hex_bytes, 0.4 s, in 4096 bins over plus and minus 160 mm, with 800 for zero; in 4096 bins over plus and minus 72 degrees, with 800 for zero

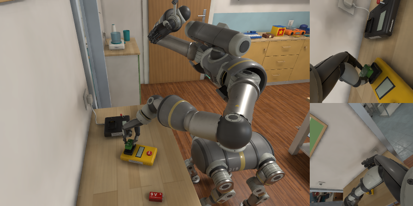R 22 180 863, -15 13 -98, -88 43 19, 81, tips 13 -10 103, 18 89 104, 3 90 105, -11 90 102, -24 88 86. L -102 561 585, -11 90 -42, 97 0 -25, 12, tips 13 -23 104, 12 -56 105, 6 -38 53, -9 -36 47, -18 -35 43. Camera 633, 0 53 85, 100 0 0

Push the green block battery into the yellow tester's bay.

8008007FF8008008000008008008008008008008008008008008008008008008008277F685B7F98007F3FFF800800800800800800800800800800800800800800800
